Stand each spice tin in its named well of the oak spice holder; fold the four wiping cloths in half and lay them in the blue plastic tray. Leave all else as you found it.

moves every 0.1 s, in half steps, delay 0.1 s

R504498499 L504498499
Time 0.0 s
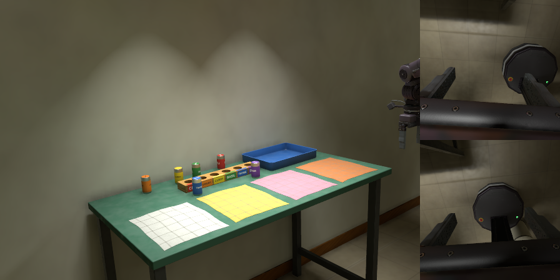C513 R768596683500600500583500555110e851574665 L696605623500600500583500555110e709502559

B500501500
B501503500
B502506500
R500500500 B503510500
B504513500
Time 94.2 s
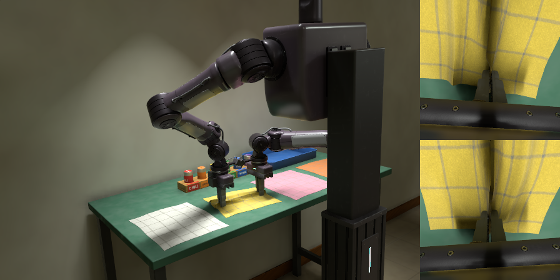C513 R543646618500600500446500584003e625583585 L503645593501600500553500415002e464542539

R503500499 L497500501
R502494501 L498494499
R502484501 L498484499
R503468499 L499470497
R504456501e497498483 L499458497
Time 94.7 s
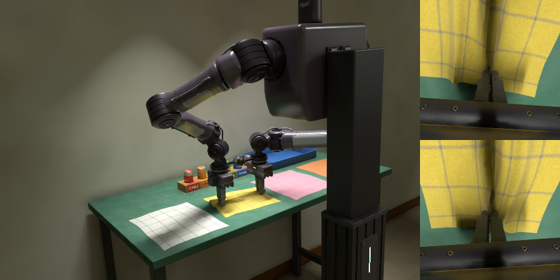C513 R543644618500600500446500584003e625583583 L503643593500600500553500415002e463541539

R504448501e494498484 L501450496
R503446499e490498486 L502446497499500502500
R502444501e485500487 L500446500
R501442506e479500488 L499446502e490472508
R497440508e475500490 L497440505e487456515
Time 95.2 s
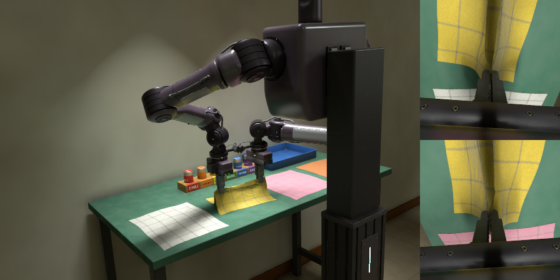C513 R543627619500600500446500584003e622583579 L503627593500600500553500415002e460534538

R496438509500498500500e470498494 L496438507499498502500e487442520
R495436514e469498503 L494438508e488436521
R495436514e468498508 L494436508e491434520
R495438514501498498500 L493438510499498502500e492434516
R497444512e470500516 L494444508e497440515
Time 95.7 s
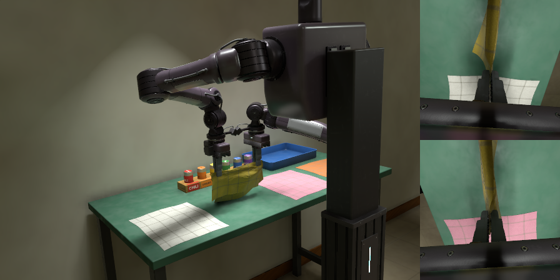C513 R541612622500600500445500584003e614582578 L501612596500600501554501416002e457517543

R496458509e495502540 L496456507e499452512
R498476506e524504572 L498468503e500464510
R505492503e526502561 L501482503e501478506
Re511502527
R504502501500500500500
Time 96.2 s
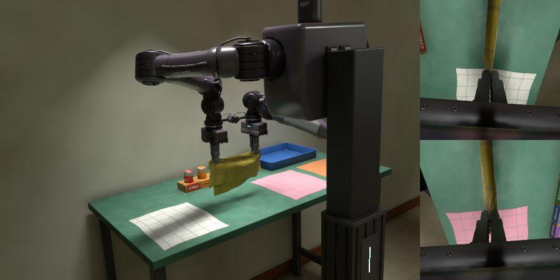C513 R540604623500600500445500583003e617583589 L500602597499600500555501416002e457509544

L501500496
L501500496500498500500
hold
R504502501
hold
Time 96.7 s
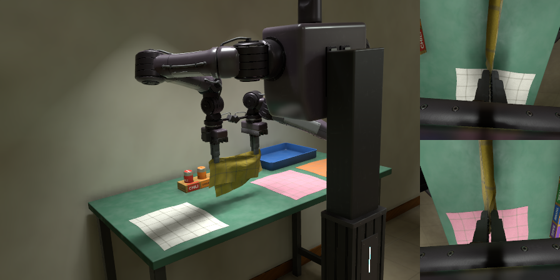C513 R540604623500600499445500583003e617583589 L500602597500600500556500417002e456509544

hold
hold
hold
hold
hold
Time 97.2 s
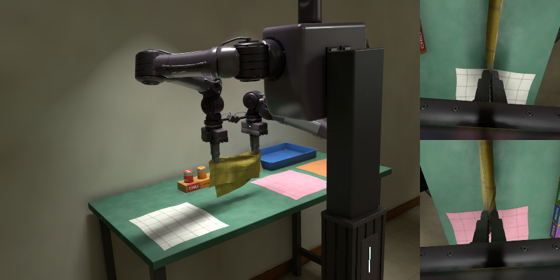C513 R540604623500600499445500583003e617583589 L500602597500600500556500417002e456509544

hold
hold
hold
hold
hold
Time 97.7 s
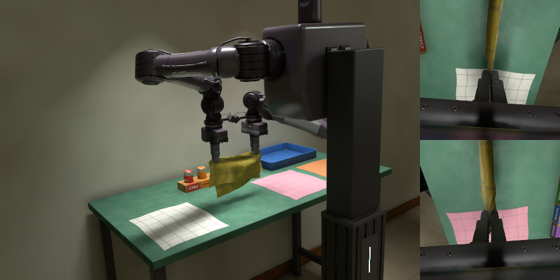C513 R540604623500600499445500583003e617583589 L500602597500600500556500417002e456509544

hold
B500499500
B500494500
B500485500
B500474500
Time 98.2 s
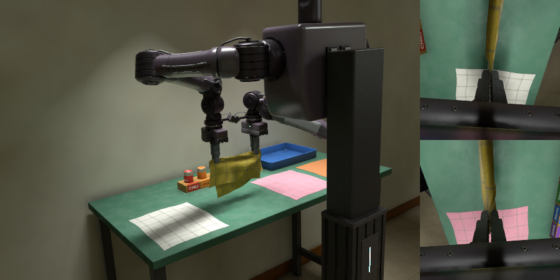C513 R541604624500600500445500583003e619583591 L501603598500600501556500417002e459509545

B500464499
B501456499
B501449499
L500500500 B500443500
B500439500
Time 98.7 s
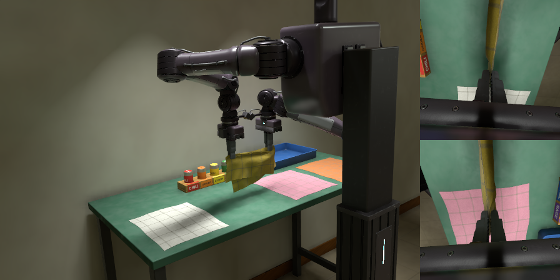C513 R563604640500600499445501584003e640583605 L523603614500600500555500417002e480509561

B501437499
B501437499
B500437499
B500439500
B501444500
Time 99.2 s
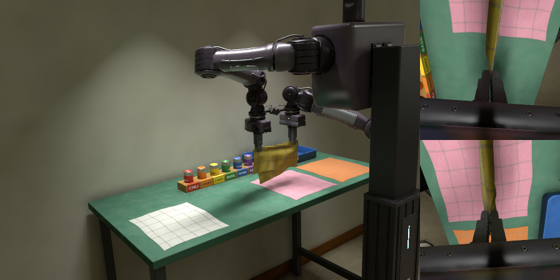C513 R590604657500600499445501584003e669583624 L549602632500600500555500417002e508509580

B501450499
B500457499
B500465500
B500474500
B500484500
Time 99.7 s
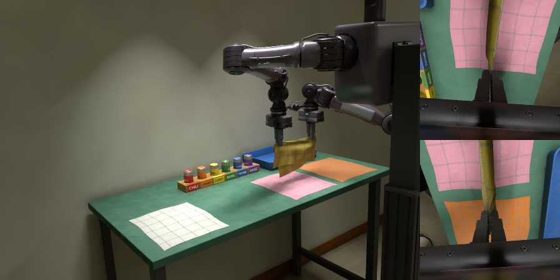C513 R610604672500600499445500584003e687583637 L570602646499600500555500417002e527509593

B500493500
hold
hold
hold
hold
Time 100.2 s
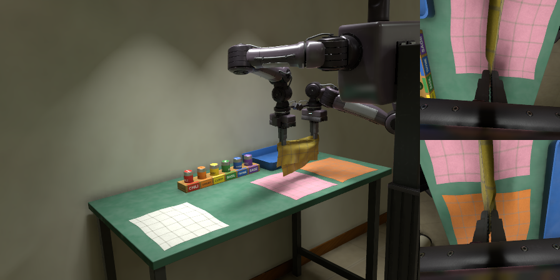C513 R612604672500600499445500584003e689583638 L572602647500600500555500417002e528509594

hold
R504498501500500500500 L504498501
L503498499500500500500
hold
R503502499
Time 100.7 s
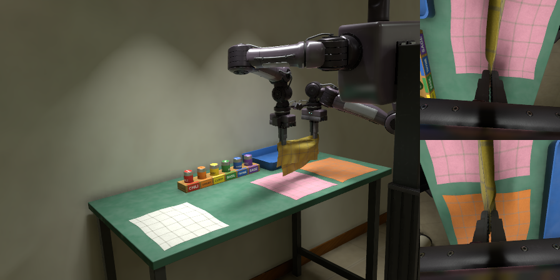C513 R612604673500600499445501584003e688583638 L572602647500600500555500417002e528509594

hold
hold
hold
hold
hold
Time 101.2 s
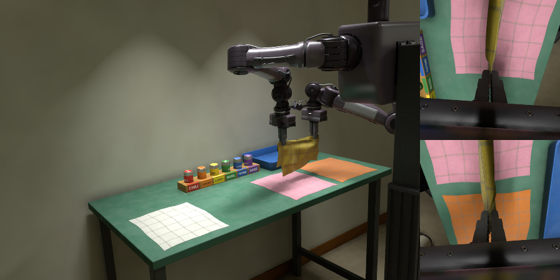C513 R612604673500600499445501584003e689583638 L572602647500600500555500417002e528509594

hold
hold
R503498507502500501500 L501498506502500501500
R503496517503500502500 L503498514503500502500e506488516
R503494531505500503500 L504496529504500505500e510478531
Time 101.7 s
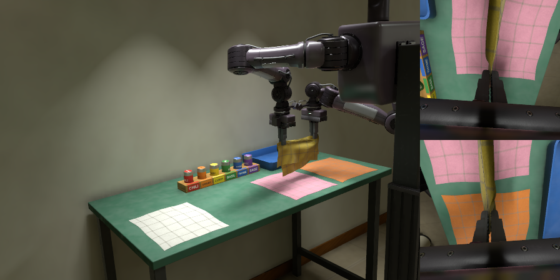C513 R612603675499600501445499584003e689583638 L572602649499600502555502417002e529508595

R505494547507500504500 L503492545506500506500e513482538
R505492561510500507500 L502490562510500507500e517492543
R504488573513500509500 L503488574512500508500e521494548
R504488580514500507500 L504490577513500509500e524494550
R503488582514500507500 L504490580513500509500
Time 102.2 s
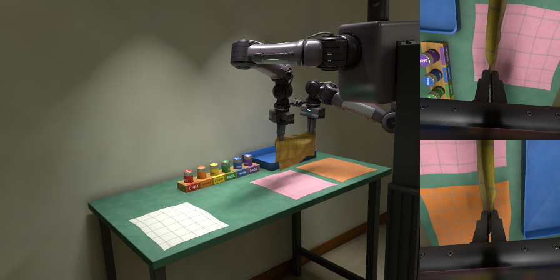C513 R612601692493599509446488583003e687583643 L572600666493599510555512417002e533505606

R503486582515500510500 L503488582513500509500
R504486580515500510500 L503488582515500510500
R504486580516500508500 L504488580515500510500
R501486580514500507500 L503488579513500509500
R499488581513500509500 L500490579513500509500
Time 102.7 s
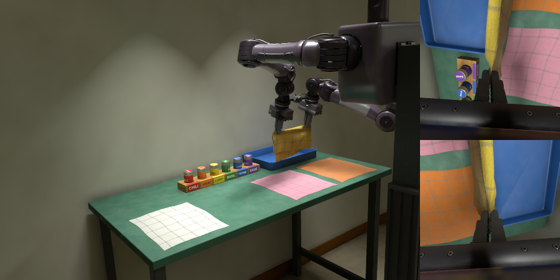C513 R612598715485596522447473581003e685581649 L573598688485596522553527420002e541505619

R495492576513500509500 L494494578513500509500
R489498570514500507500 L488498572513500509500
R483502565513500506500 L483502565512500508500
R478506562510500507500 L478506562512500508500
R474508560510500507500 L473510559510500507500
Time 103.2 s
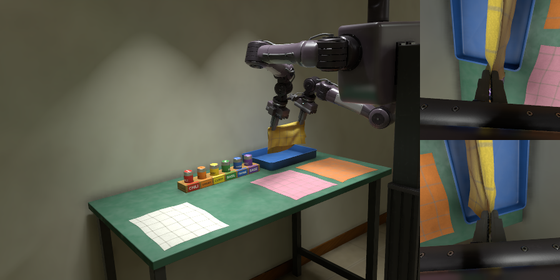C513 R608598735479592532449462577003e680579656 L569598709478592532551539423002e549507627

R474508557512500508500 L471512558510500507500
R474510557512500508500 L471510558510500507500
R472510556510500507500 L472510556510500507500
R471510558510500507500 L472510556511500505500
R471510558510500507500 L471510558513500506500
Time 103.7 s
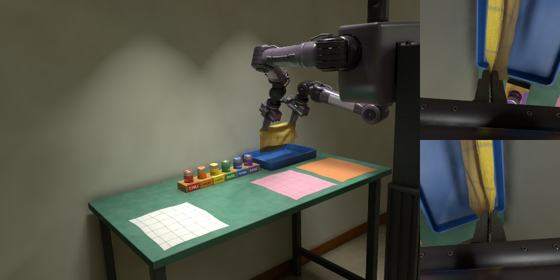C513 R600602753472587541452451573003e675575664 L560602727473587541548549427002e556511632

R473510554510500507500 L470510555510500507500
R478508548510500507500 L475510548508500506500
R479506542509500504500e479476524 L479506542508500506500
R483504532508500503500 L484504530507500504500
R487502523505500503500 L487504523505500503500
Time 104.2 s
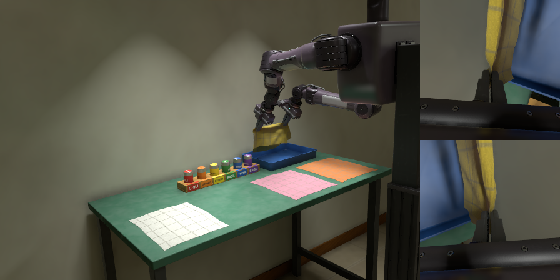C513 R594605765469583546454444569003e671570671 L555604739469583546546555431002e565517638

R493500514503500502500 L491504513505500503500
R494498508 L494498506
L498498499
hold
R502498497502500501500
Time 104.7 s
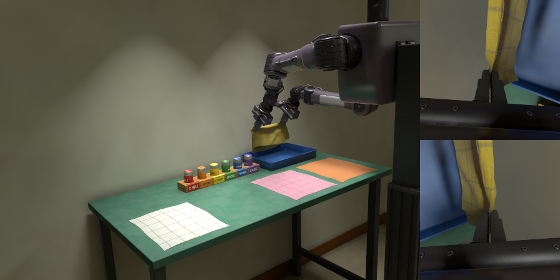C513 R592605768468582547455443568003e669568673 L553605742468582548545557432002e567519639

hold
hold
hold
hold
L499498494
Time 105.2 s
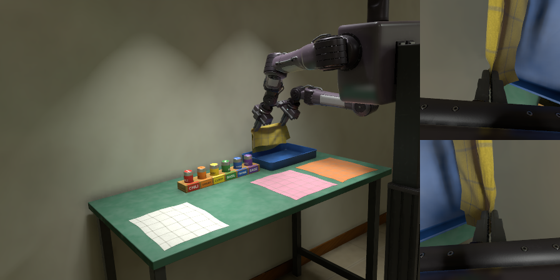C513 R593605768468582548455443568003e670568672 L553605742468582548545557432002e567519639

R499496494 L497498491
R497496493
L497496493
hold
hold
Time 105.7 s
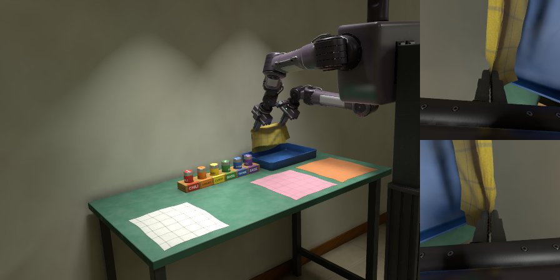C513 R592605767468582548455443568003e670568672 L553605741468582548545557432002e566518638

hold
hold
hold
hold
hold
